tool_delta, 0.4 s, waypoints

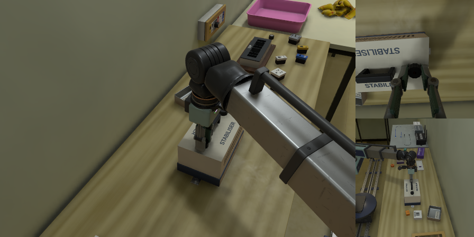R 53 517 490, 0 100 0, -49 0 -87, 25. Camera 639, -2 67 75, 100 3 0

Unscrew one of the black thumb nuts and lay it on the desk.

R500500498500500383475
